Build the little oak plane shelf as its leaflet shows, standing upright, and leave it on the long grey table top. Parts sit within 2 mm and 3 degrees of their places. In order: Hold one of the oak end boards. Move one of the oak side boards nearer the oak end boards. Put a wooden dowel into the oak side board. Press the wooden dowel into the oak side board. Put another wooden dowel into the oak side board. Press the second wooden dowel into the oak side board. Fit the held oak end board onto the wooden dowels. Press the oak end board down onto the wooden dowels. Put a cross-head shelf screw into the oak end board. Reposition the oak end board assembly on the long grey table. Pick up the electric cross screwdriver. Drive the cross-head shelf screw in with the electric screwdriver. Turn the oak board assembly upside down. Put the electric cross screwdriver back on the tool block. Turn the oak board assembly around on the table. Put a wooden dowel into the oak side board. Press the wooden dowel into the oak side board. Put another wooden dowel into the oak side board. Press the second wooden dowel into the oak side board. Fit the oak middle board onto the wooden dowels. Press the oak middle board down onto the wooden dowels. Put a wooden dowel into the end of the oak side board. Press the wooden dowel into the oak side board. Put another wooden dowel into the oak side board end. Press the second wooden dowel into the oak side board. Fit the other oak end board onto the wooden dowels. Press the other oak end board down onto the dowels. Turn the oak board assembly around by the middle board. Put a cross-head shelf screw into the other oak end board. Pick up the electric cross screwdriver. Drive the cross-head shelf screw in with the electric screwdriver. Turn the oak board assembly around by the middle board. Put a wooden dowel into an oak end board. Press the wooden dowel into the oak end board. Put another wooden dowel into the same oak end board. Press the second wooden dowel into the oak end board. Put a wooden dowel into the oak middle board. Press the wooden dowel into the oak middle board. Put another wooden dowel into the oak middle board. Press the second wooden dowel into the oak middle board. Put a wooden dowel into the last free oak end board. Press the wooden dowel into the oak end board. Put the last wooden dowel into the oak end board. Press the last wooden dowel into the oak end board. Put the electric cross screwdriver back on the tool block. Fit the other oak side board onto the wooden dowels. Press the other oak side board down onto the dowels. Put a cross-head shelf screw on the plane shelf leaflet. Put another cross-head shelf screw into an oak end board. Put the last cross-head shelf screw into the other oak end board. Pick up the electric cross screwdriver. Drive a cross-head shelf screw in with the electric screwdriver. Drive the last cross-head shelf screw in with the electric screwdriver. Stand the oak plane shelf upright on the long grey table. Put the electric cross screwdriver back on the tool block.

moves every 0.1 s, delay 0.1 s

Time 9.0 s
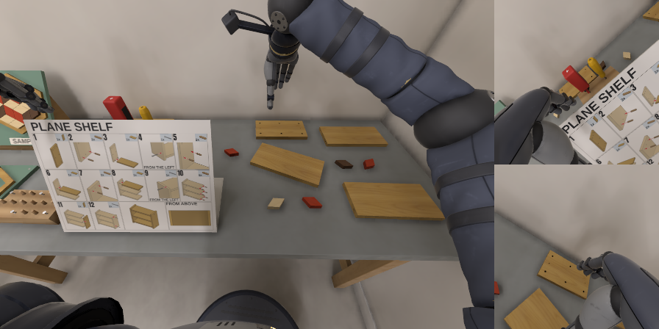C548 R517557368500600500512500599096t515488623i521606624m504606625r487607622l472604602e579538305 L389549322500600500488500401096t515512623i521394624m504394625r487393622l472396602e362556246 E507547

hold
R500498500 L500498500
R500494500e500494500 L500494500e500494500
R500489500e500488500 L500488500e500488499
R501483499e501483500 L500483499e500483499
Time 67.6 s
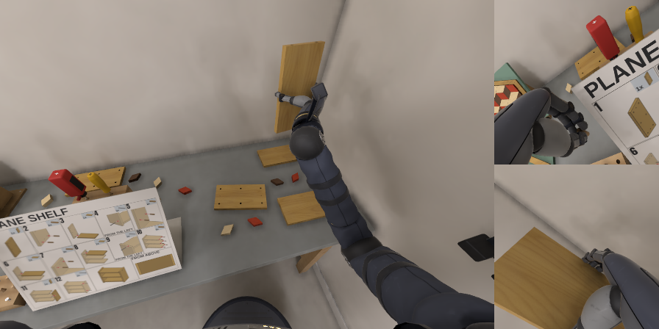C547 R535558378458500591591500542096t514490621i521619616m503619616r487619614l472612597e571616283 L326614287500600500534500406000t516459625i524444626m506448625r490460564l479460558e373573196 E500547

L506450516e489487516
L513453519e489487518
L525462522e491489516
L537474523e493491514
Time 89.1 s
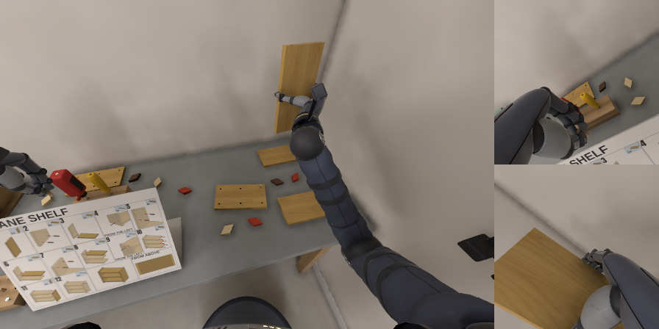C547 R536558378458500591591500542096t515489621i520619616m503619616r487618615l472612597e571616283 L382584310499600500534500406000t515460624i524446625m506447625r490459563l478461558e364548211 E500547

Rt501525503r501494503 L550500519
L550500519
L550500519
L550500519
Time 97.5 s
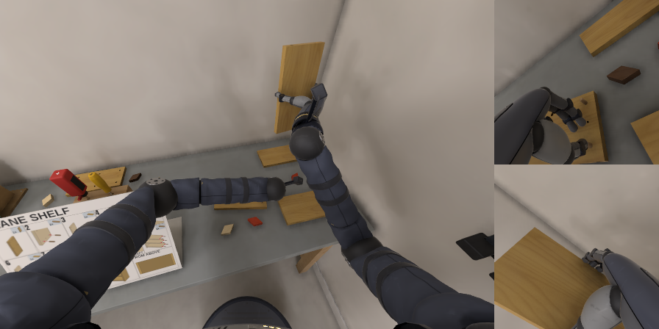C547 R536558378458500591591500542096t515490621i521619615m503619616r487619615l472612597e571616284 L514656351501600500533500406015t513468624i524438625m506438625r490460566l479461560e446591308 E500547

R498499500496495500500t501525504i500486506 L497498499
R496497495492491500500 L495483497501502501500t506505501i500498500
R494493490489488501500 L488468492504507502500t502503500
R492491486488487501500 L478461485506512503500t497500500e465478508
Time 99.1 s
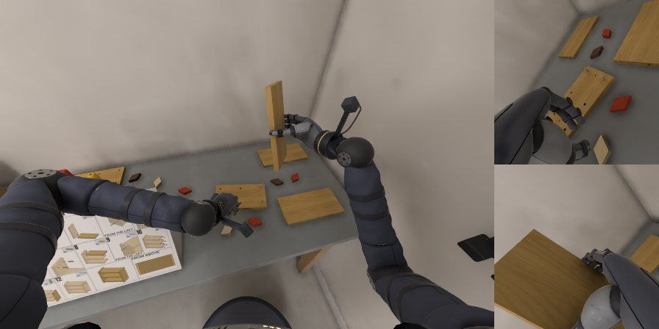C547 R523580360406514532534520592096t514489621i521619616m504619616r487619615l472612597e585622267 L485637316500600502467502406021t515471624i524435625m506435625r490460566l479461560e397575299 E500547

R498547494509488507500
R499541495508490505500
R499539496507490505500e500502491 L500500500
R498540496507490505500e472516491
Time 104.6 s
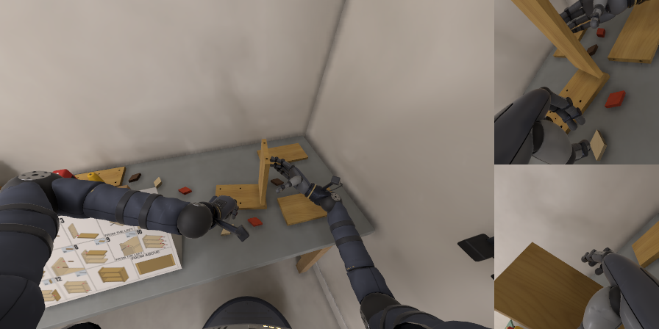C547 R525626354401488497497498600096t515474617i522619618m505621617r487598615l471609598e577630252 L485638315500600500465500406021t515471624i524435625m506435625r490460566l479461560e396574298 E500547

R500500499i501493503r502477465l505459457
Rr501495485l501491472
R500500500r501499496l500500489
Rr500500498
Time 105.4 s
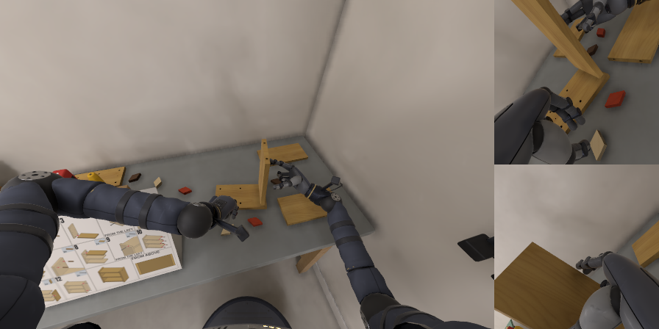C547 R525626354401488497497498600096t515488623i524606624m506607625r490541567l479539559e577630252 L485638315500600500465500406021t515471624i524435625m506435625r490460566l479461560e396574298 E500547

hold
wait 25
R506507511501495498500t500504502i500498501m500497501 L499484504500503500500
R512513521502489497500t500516502i500490501m500489500 L497466509500507501500
R515513521504485498500t500517501i500488501m500488500 L496456513500509501500
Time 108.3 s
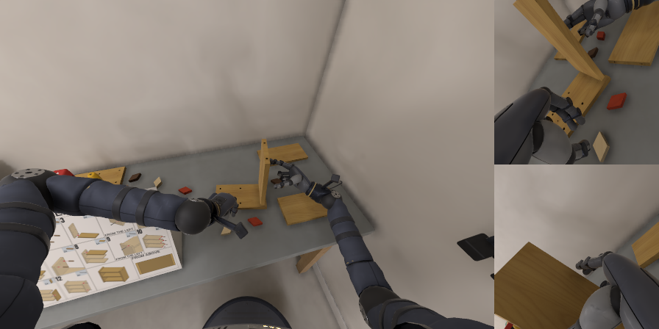C547 R526628357401490491491497600096t515490623i524605625m506605625r490541566l479539559e577629256 L484633316500600500462500408021t515471624i524435625m506435625r490460566l479461560e395573298 E500547

R515509511507484498500i500488500m500488500 L497452514500510500500e487462497
R512499490511487499500t499510500i500489500m500488500 L496450514500510500500e487460495
R508491471514489501500t499515500i500488500m500488500 L496449513500510500500
R506487461515490502500t500514500i500489500m500488500 L496448512500510500500
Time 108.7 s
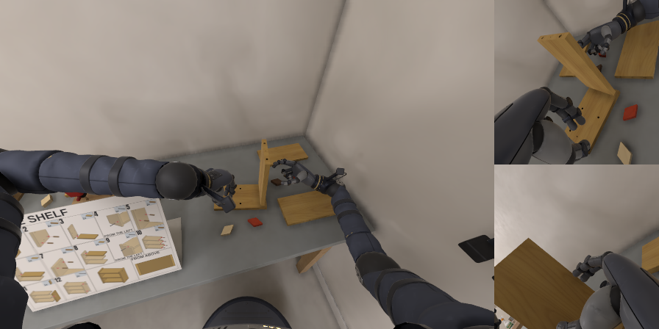C547 R532630356405494469471485594064t515508624i524588626m506588625r490541566l479539559e579621272 L483612322499600500448500414021t515471624i524435625m506435625r490460566l479461560e390557296 E500547

R506485459516491502500t500511500i500489500m500488500 L496448513500511500500
R506485460516491503500t500509500i500488500m500488500 L496450515499511500500
R505486461515490503500t500508500i500488500m500488500 L496450515499510500500e496475493
R505486460515490503500t501503499i500497499m500497499e509504482 L496450515500510500500e499477495
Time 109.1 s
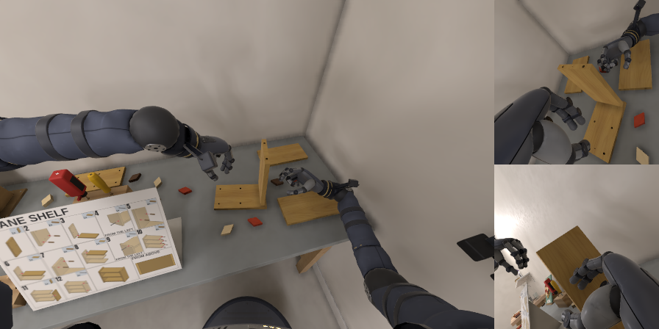C547 R535624338410500456459462583034t515523625i524572626m506572625r490541566l479539559e582624264 L481589328500600500435500424021t515471624i524435625m506435625r490460566l479461560e386544293 E500547

R505485459515490503500t502524493i499488497m500488496r500500498l500501498e509504481 L498451516500511500500e503482499
R505485459515490503500t500503500i500496500m500496500r500499500l500501500e507504482 L503455522500512500500e511486507
R505485460516490503500i500498501r500500501l500500501e506503483 L510461530500512500500e519489515
R505485462516491503500t500505499i499497500m500497500r500500501l500500501e506502484 L518474538500512500500e528493522
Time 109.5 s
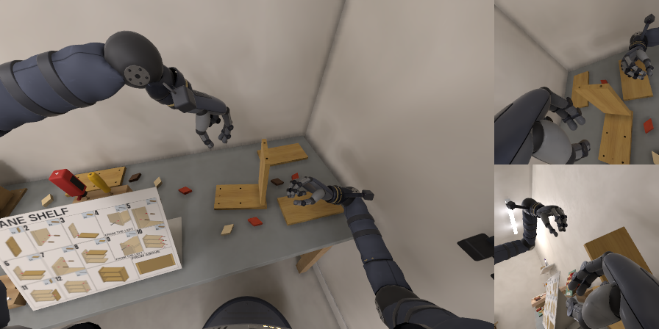C547 R537617320418509444450442564013t515535622i524564625m506563624r490540565l479540559e585626256 L481568337500600501423500436021t515471624i524435625m506435625r490460566l479461560e388536293 E500547

R504485465515491503500t503529488i498485495m500486494r500500497l500500498e505501486 L524485543500512500500e535497526
R502484475516492501500t500496501i500501500m500501501r500499500l501500500 L528495544500512500500e540501527
R499482487517494498500i501506502r500500501 L530503542500511500500
R495481503517496496500l500500501 L533512537501511500500
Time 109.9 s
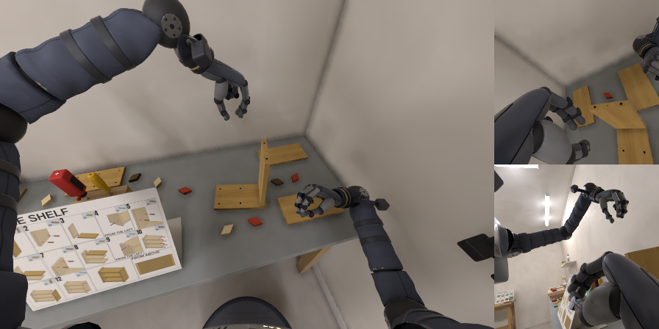C547 R539611306425523438444428541003t516542621i523560624m506559624r490540565l479539559e588627250 L492562355500600499413499452021t515471624i524435625m506435625r490460566l479461560e403534304 E500547

R492481517516498494500l500500501 L535521530501512500500
R490480526516500493500 L536531520501512500500
R489481530516501492500 L535538510501511500500
R489481530516501492500 L533541503501510500500e527520508
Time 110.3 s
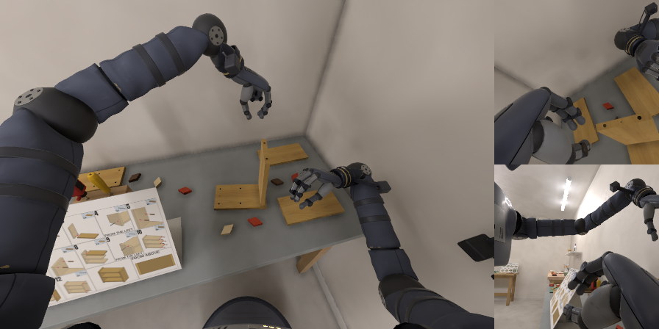C547 R535604314429545445436426521020t515529624i523564625m506564625r490540566l479539560e588623261 L508572366499600499405499468021t515471624i524435625m506435625r490460566l479461560e422540313 E500547

R489481530517502492500 L530541500501509499500e524521506
R489481530517502492500 L521538499501506499500e516519504
R489481530516502492500 L510533500500503500500e507518501
R488482529516502491500 L503520500
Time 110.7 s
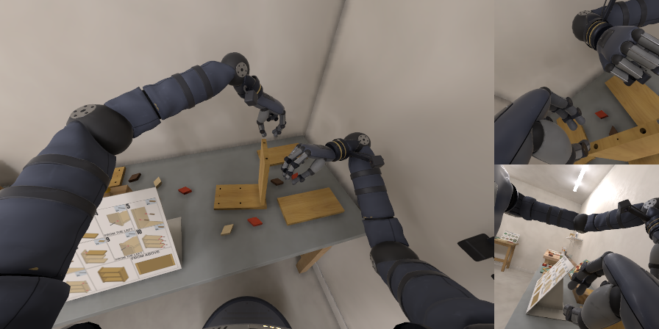C547 R531596329436565460428431504020t515529624i523564625m506564625r490540566l479539560e586615277 L519590367500600500402500479021t515471624i524435625m506435625r490460566l479461560e433549316 E500547

R486483526515503489500
R485485520513504488500
R485489515510505486500
R485493509507506485500
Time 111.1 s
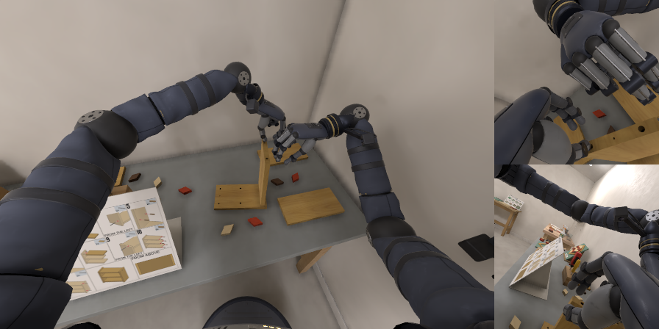C547 R525590340447582478417445495020t515529624i523564625m506564626r490540566l479539560e585606289 L519593367500600500402500480021t515471624i524435625m506435625r490460566l479461560e434552316 E500547

R485495506506507484500
R484496504505508484500
R484496503504508484500
R484497503504508484500
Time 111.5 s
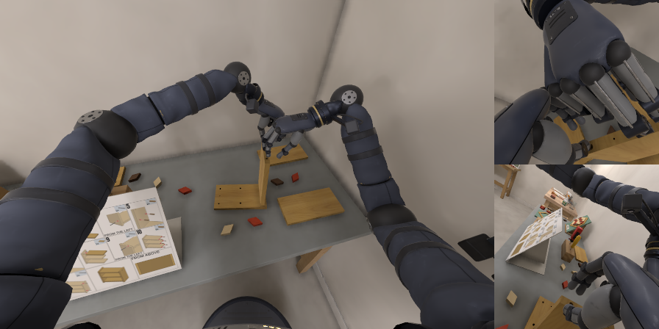C547 R519588343468594490405468501020t515529624i523564625m506564626r490540566l479539560e585599295 L519593367500600500402500480021t515471624i524435625m506435625r490460566l479461560e434552316 E500547

R484497503504507484500
R483497503504507484500
R484499503504507485500
R489510502503505489500
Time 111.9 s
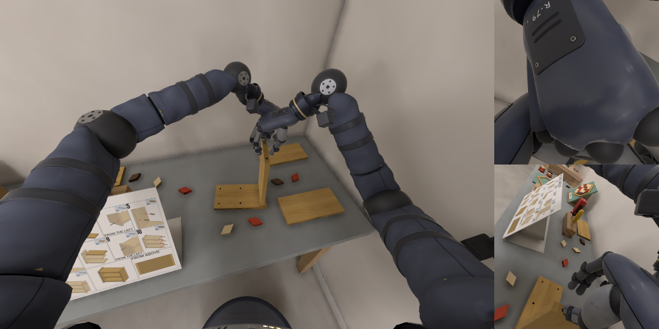C547 R513588345492600498401492510020t515529624i523564625m506564626r490540566l479539560e582592301 L519593367500600500402500480021t515471624i524435625m506435625r490460566l479461560e434552316 E500547

R494519501502503494500
R498515500
hold
R500501500500500500500
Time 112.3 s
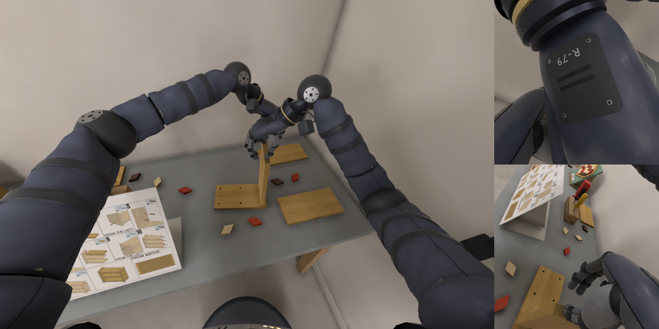C547 R511593346500600500401500514020t515529624i523564625m506564626r490540566l479539560e580592302 L519593367500600500402500480021t515471624i524435625m506435625r490460566l479461560e434552316 E500547

hold
hold
R500499499
R501501500 L500502500
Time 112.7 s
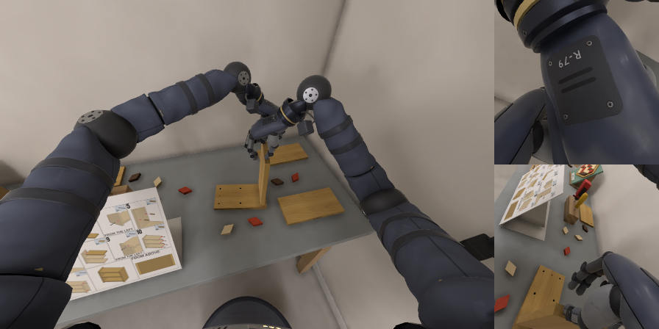C547 R511593346500600500401500514020t515529624i523564625m506564626r490540566l479539560e580592302 L519593367500600500402500480021t515471624i524435625m506435625r490460566l479461560e434552316 E500547

R501504500 L500504500
R500507501 L500506501
R500508501 L500507501
R500510501 L500508501
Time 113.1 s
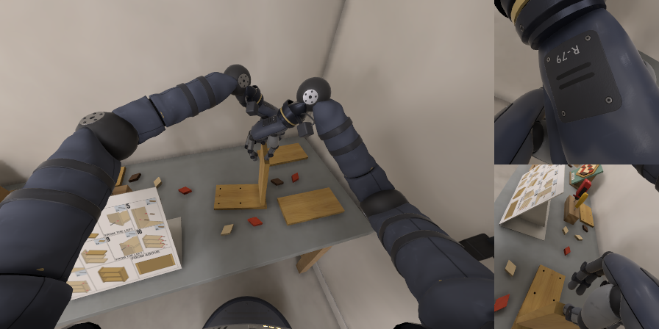C547 R511595346500600501401500514020t516529624i523564625m506564626r490540566l479539560e580593302 L519595367500600500402500480021t515471624i524435625m506435625r490460566l479461560e434553316 E500547

R500512501 L500509501
R500514502 L500511502
R500516503 L500513503
R500518503t500499501 L500515503t500500501
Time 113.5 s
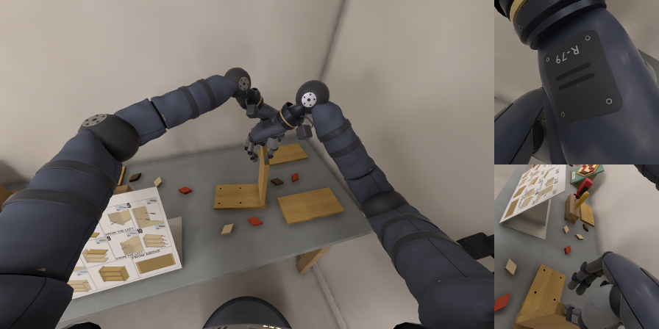C547 R511596347500600501401500514020t515529624i523564625m506564626r490540566l479539560e581594302 L519596368500600500402500479021t515471624i524435625m506435625r490460566l479461560e434554317 E500547

R500520504 L499516504
R500520504 L499516504t501500501
L500516505t502501501
Rt502499501
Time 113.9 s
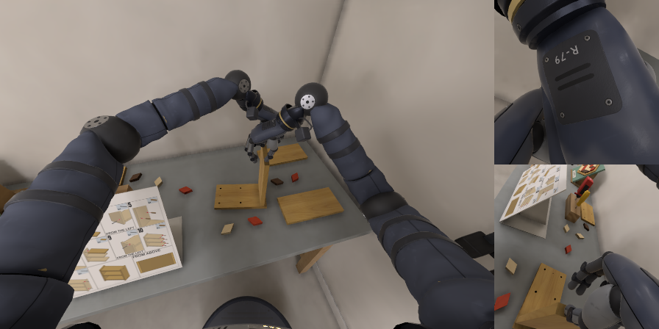C547 R511597347501600502401500514020t513529624i523564625m506564626r490540566l479539560e581594303 L519597369500600501402500479019t513470624i524435625m506435625r490460566l479461560e434555318 E500547

Lt503502501
Rt503499501
hold
Lt503502501
R500519505t504499502 L500516505
R500522506 L500519505t503503501
R501524506 L500521505t503503501
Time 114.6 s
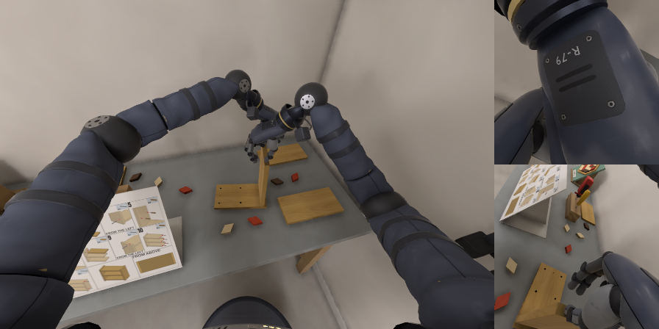C547 R511597347501600502401501515020t514529624i523564625m506564626r490540566l479539560e581594303 L519597369499600501402500479020t514470624i524435625m506435625r490460566l479461560e435555318 E500547

R501525505t503499501 L500523506
R501526505 L499523506
R500525506 L499523506t504503502
hold
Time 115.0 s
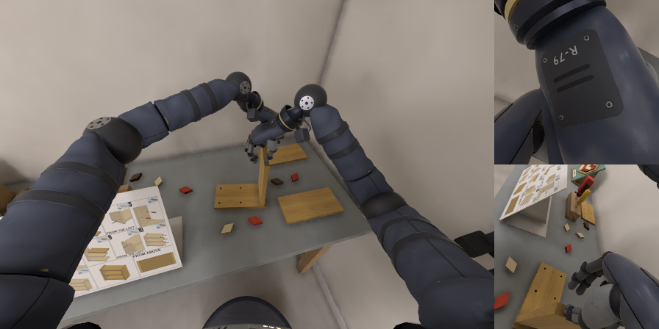C547 R511598348501600502401501515020t515529625i523564625m506564626r490540566l479539560e581594303 L519598369499600502402500479020t514471624i524435625m506435625r490460566l479461560e435556319 E500547

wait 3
R501525506t504499500
R501526506 L500523506
Lt505504501
hold
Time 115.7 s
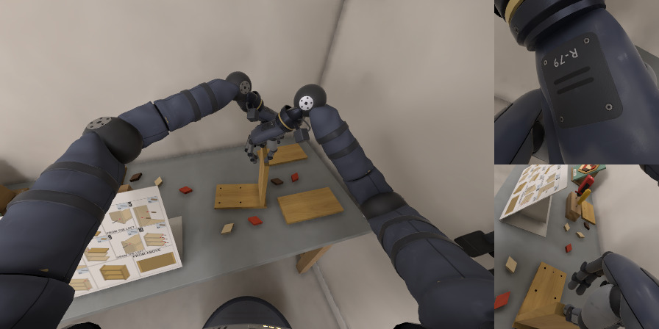C547 R511598348501600502401501515020t515529624i523564625m506564626r490540566l479539560e581594303 L519598370499600502402499479020t514470625i524435625m506435625r490460566l479461560e435556319 E500547

Lt505504501
L499523506
Rt503498502
hold
R500522505 L499520506
R500508504t503498502 L499507504
R502492502 L497490503e492491499
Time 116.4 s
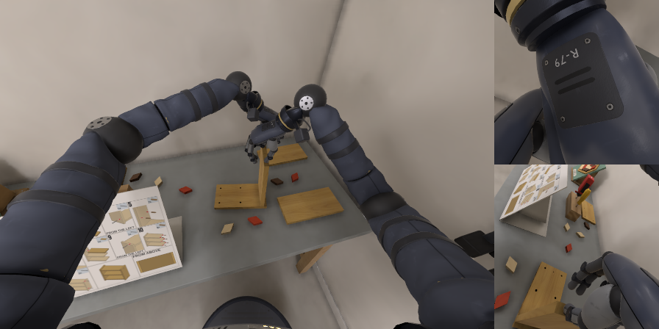C547 R511598348502600501401501514019t515530624i523564625m506564626r490540566l479539560e581594303 L519598369499600501402499480020t515471624i524435625m506435625r490460566l479461560e435555319 E500547

R515478501t502497502 L484476501t504504501
R528468498t499500500 L471467496t499499500
R533473496t497501499 L467473493t497498499
R531483497e526484494 L469483495t496497499
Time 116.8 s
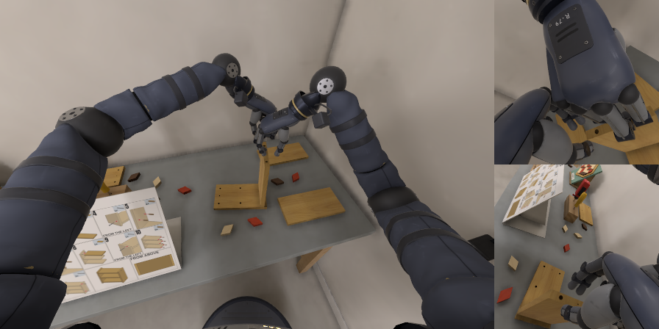C547 R519588346500600500401500514021t517528626i523564625m506564626r490540566l479539560e584590301 L511587367500600500402500480023t518474625i524435625m506435625r490460566l479461560e428550315 E500547

R519494502e521487495 L481494500
R507500503
hold
hold
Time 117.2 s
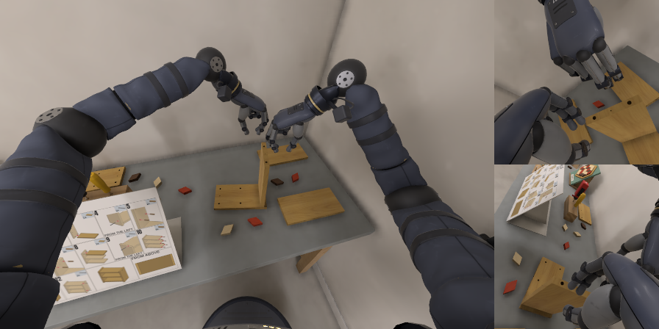C547 R526586346500600500401500514021t515528625i523564625m506564626r490540566l479539560e591586300 L504585366500600500402500480021t515471625i524435625m506435625r490460566l479461560e421549313 E500547

hold
hold
hold
R499502500
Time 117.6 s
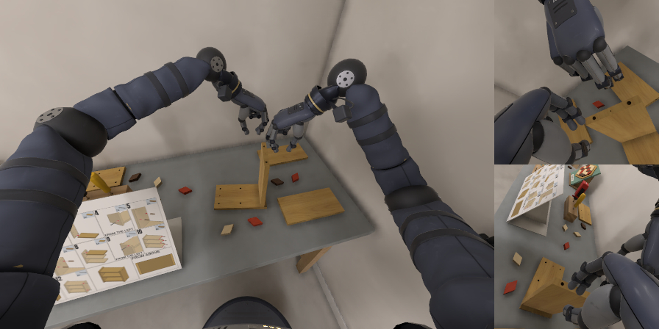C547 R526585346500600500401500514021t515528625i523564625m506564626r490540566l479539560e591586300 L504585367500600500402500480021t515471625i524435625m506435625r490460566l479461560e421549314 E500547

hold
hold
hold
Lt500501500i500498501
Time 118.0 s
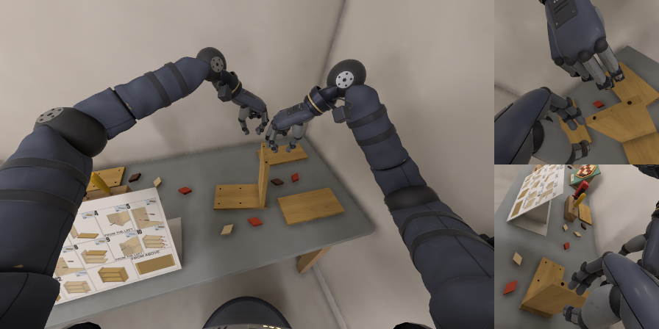C547 R526586346500600500401500514021t515528625i523564625m506564626r490540566l479539560e591586300 L504585367500600500402500480021t515471625i524435625m506435625r490460566l479461560e421549314 E500547

Lt500509501i500488502m500493501r500501505l500500501
Lt500524502i499474502m500480502r499500523l501502514
Lt500534500i498466499m499472502r497473550l499490538
Lt500531497i497473496m498471500r496441548l494458546
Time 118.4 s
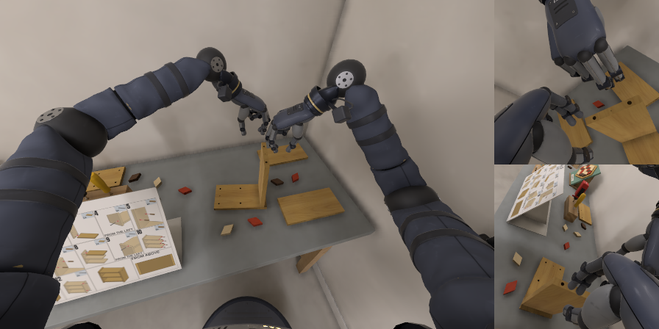C547 R526586346500600500401500514021t515528625i523564625m506564626r490540566l479539560e591586300 L504585367500600500402500480054t515487627i523415628m506422627r490461583l480464569e421549313 E500547

Li498485496m498477497r498441528l492436526
Lr500465506l495450504
Lr501483498
Lm500499500l500493497
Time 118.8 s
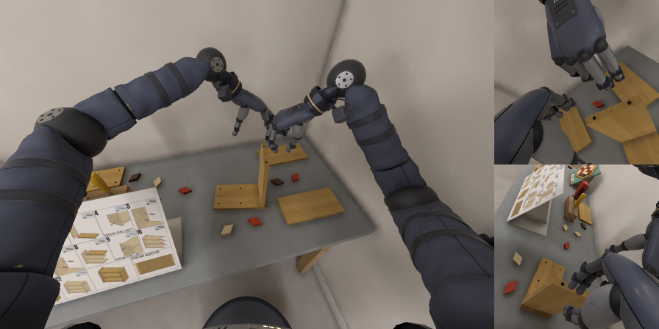C547 R526586346500600500401500514021t515528625i523564625m506564626r490540566l479539560e591586300 L504585367500600500402500480096t515512623i521397625m504394625r487400623l472402605e421549314 E500547

Rt500499500i500502500m500500499
Rt499491501i499512502m500493494 Ll500497499
Rt500477502i497527502m499481477 Ll500497499
Rt500466500i494534499m500480462
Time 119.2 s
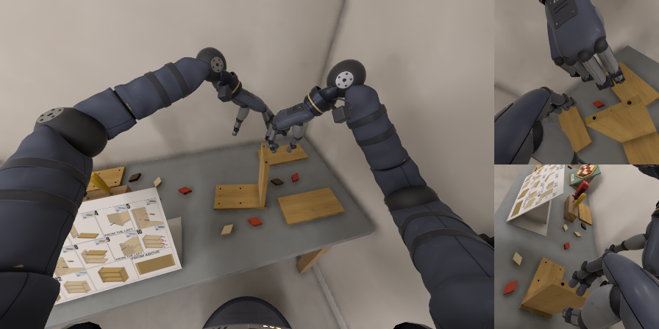C547 R526586346500600500401500514027t515523625i523572627m506559621r490540566l479539560e591586300 L504585367500600500402500480096t515512623i521396625m504394625r488393621l472397603e421549314 E500547

Rt500469497i494528496m500489464
Ri495514496m501499476
Rt500492498i497505498m501500488
Rm500500494
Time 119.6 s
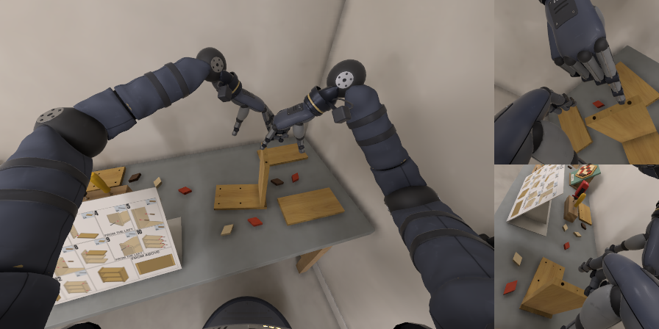C547 R526586346500600500401500514070t514489623i516605624m506544579r490540566l479539560e591586300 L504585367500600500402500480096t515512623i521396625m504394625r488393621l472396602e421549313 E500547

Rm500500497
hold
Rt500501500i500496501
Rt500509502i500486502 L493499499500497500500
R500500500t500516501i500484498 L483499497500491500500
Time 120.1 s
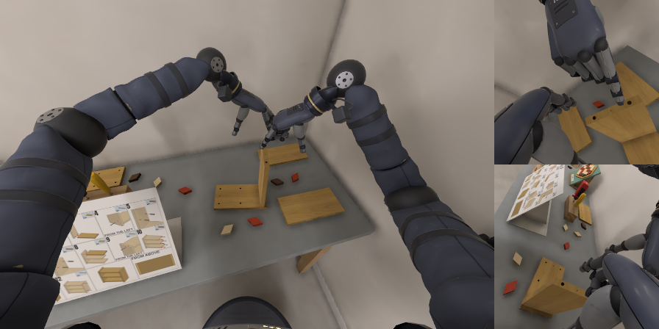C547 R526586346500600500401500514071t515488623i515604624m506544574r490540566l479539560e591586300 L504585367500600500402500480096t515512623i521396625m504394625r488393621l472396602e421549313 E500547

R499501507500504500500t500515498i500487494 L473499495500487500500
R498503519500510500500t500511494i500488484 L467498494500484500500
R498505529500514500500t501510487i501489485 L466498494500483500500e466492484
R499506536500517500500t501510485i501490490 L466498494500483500500e467490482
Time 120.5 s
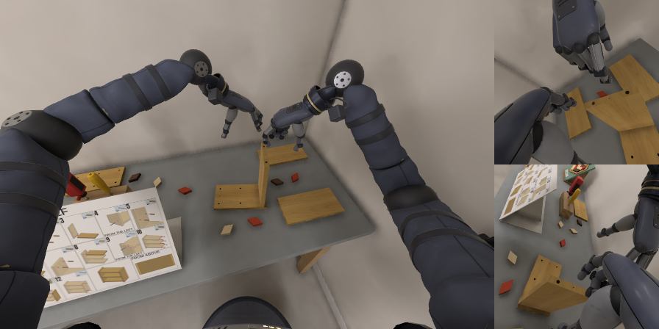C547 R525587350500600500402500521043t515506622i515584618m506544574r490540566l479539560e591586301 L494585365500600500408500462096t515512623i521396625m504394625r488393621l472396602e409548309 E500547

R500507538500518500500t501512488i501490497 L467498494500482500500
R499507538500519501500t501512494i501488500 L467498493500482500500
R499506538500519501500t501510498i501489500 L466498493500483500500
R500505536500519500500t501509500i501495500 L466498494500483500500
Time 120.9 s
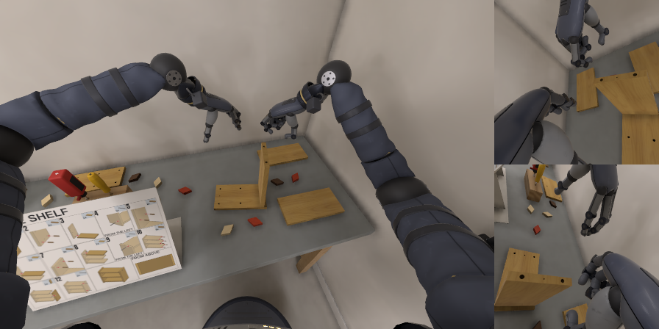C547 R525590366499600499412500547021t516520607i517569608m506544574r490540566l479539560e586584304 L479584362500600500421500438096t515512623i521396625m504394625r488393621l472396602e395545301 E500547

R503504530501519500500t501506500i501497500 L466498494500483500500
R507501522501519500500t500505500i500498500 L466498494499483500500
R513497511501519500500t500498499i501494498m500500499r500500499l500500499 L467498493499482500500
R518493501501518500500t501510494i503485492m500500497r500500497l500500498 L467498493500482501500e482496480
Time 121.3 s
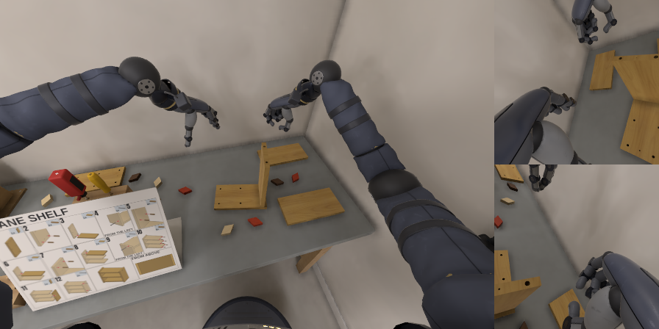C547 R526591379498600498428500570009t517530607i518563608m506544574r490540566l479539560e583582306 L464583359500600500440500420096t515512623i521396625m504394625r488393621l472396602e385544292 E500547

R523491492500518499500t500502499i500498499m500500501r500500499l500499500 L467498493500483501500e484494480
R525489486500519499500t501510497i500495498m500500499r500500499l500500499 L467498494500483500500
R526488484500519500500t500497503i498509504m500500502r500500502l500500501 L467498494500483500500
R526488484500518500500 L466498494500483500500
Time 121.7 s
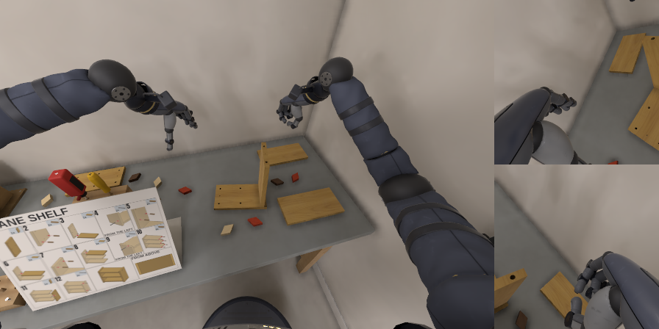C547 R536588377499600500451500587000t518535604i519556605m506544573r490540565l478539559e589582303 L448582357500600500464501407096t515512623i521396625m504394625r488393621l472396602e377543283 E500547

R526488484500518499500i499507503r500500501 L469498495499484501500
R526488484500518499500 L475498495499486501500
R524489485500517499500 L484499497500491500500
R520491487499514499500 L493500499
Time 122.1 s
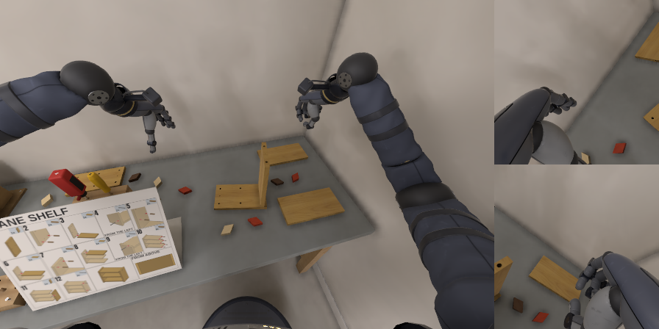C547 R547582370499600501477499597006t518532606i518562608m506544575r490540566l478539560e597583299 L435581354500600500488500401096t515512623i521396625m504394625r488393621l472396602e373543276 E500547

R513494492499509499500
R505497497
hold
R500500500500500500500
